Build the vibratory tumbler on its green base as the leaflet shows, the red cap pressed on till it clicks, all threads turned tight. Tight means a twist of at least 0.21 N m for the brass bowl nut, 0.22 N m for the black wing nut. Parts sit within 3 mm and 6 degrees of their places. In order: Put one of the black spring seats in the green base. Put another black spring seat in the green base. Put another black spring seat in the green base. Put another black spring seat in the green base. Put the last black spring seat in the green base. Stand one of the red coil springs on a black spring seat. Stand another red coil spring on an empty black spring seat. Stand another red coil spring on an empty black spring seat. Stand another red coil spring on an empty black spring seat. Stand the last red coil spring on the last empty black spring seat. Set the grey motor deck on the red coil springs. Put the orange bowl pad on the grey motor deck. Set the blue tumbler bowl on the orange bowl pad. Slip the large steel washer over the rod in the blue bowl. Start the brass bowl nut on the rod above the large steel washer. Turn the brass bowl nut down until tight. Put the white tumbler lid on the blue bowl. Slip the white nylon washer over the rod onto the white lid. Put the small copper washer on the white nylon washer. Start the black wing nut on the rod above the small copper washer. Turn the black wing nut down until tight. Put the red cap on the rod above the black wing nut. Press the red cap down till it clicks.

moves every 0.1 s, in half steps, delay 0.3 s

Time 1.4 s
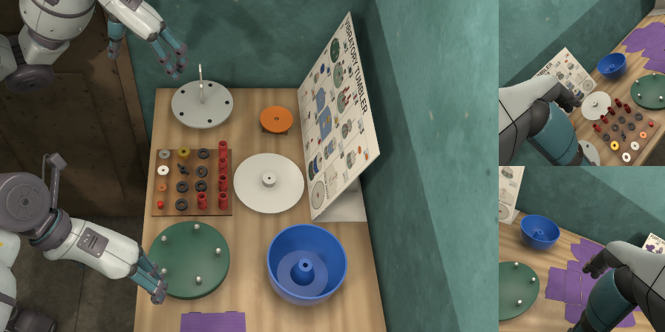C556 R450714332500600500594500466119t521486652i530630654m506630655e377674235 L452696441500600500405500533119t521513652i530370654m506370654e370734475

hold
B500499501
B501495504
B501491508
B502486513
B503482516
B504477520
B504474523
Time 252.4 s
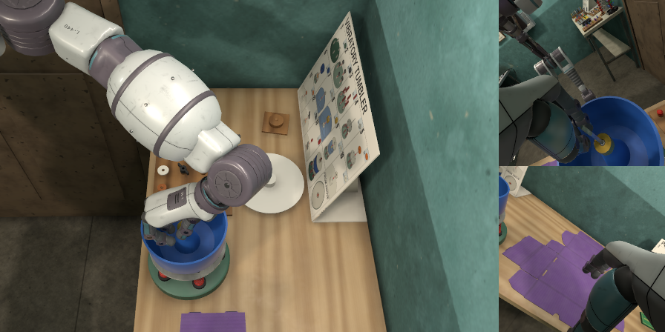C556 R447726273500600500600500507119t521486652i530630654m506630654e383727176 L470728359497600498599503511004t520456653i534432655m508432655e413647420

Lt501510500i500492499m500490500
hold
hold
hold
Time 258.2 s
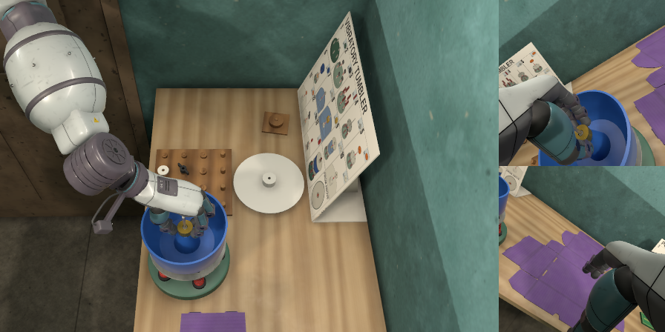C556 R447726273500600500600500507119t521486652i530630654m506630654e383727176 L475734365505600502401505488023t522465654i534422655m509420655e382644451

L499498502500526500500t504465486i497520493m499518492
L499498502500542500500
L499498502500548500500t502465486e471488518
L499498502498540499500
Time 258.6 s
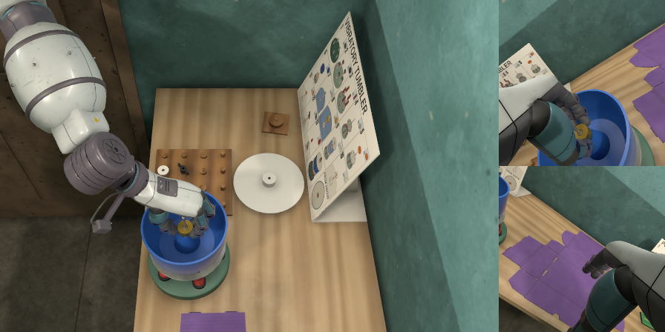C556 R447726273500600500600500507119t521486652i530630654m506630654e383727176 L474734365504600502400504496020t523463653i534422655m509421654e380645452

hold
L501498498t497466487m500515494
L501498498500502500500
hold
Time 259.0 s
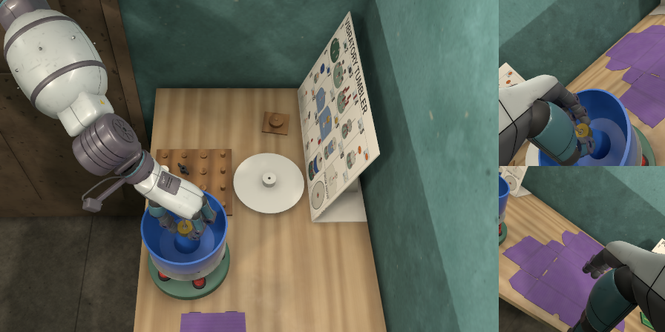C556 R447726273500600500600500507119t521486652i530630654m506630654e383727176 L474734365505600500403505522019t527462652i534422655m508423653e376643455

Lt495466486
L501498498500506500500
L501498498499516502500
L501498498499526502500
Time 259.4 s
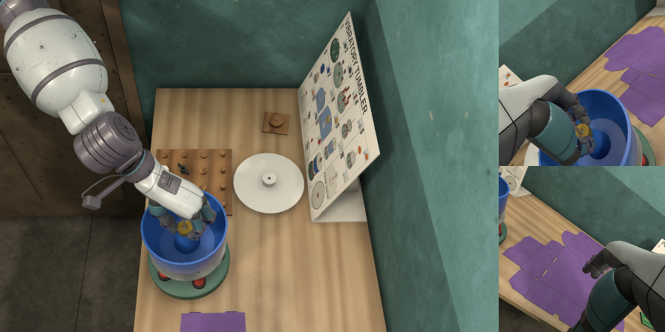C556 R447726273500600500600500507119t521486652i530630654m506630654e383727176 L474734365505600500403505523018t527462653i534422655m508424654e376643455

L501498498500530500500e496484501
L501498496498524499500t495467486
hold
L501498498500504500500t493466486m500512494
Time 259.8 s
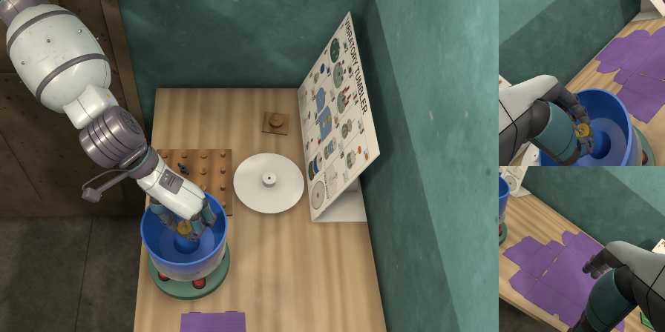C556 R447726273500600500600500507119t521486652i530630654m506630654e383727176 L475734365504600500407504537018t526461653i534421655m508425654e375641455

hold
hold
Lt495481494i498512497m501506497
Lt500498500i500501500m500501500
Lt500501500i500499500m500499500
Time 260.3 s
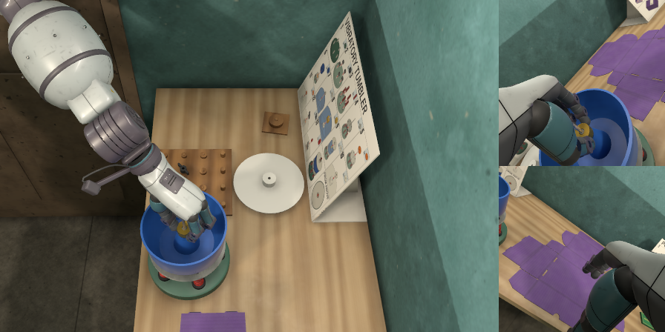C556 R447726273500600500600500507119t521486652i530630654m506630654e383727176 L475734365504600499409504541018t527462653i534421655m507425654e375640455

hold
L499500498500502500500t499500499i500499499m500499499
Li500499500m500499500
Lt499503500i500496500m500495500
Lt497507500i500493500m501489500
Lt495512500i499491500m502484500
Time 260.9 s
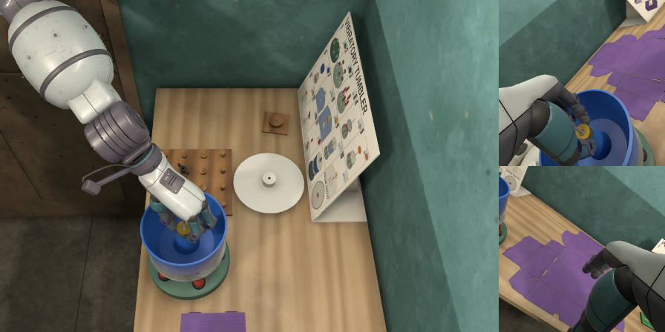C556 R447726273500600500600500507119t521486652i530630654m506630654e383727176 L475734365504600499410504542023t527465653i534420655m507424653e375640455

Lt496507501i499494500m502489501
Lt497503500m501496501
Lm500501500
L500492500t499499500m500502500
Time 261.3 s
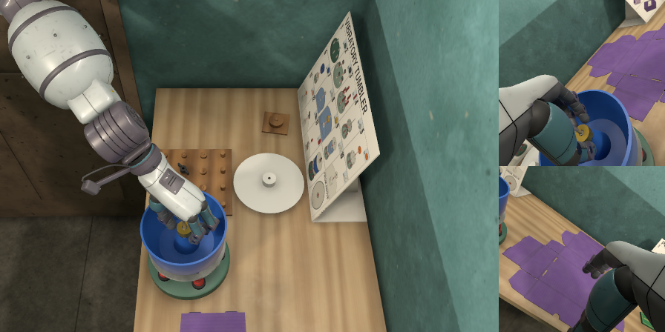C556 R447726273500600500600500507119t521486652i530630654m506630654e383727176 L475734365504600499410504543042t524473653i534412655m508410654e375640455

L500474500
L500448500
L500424500e484462504
L500414500
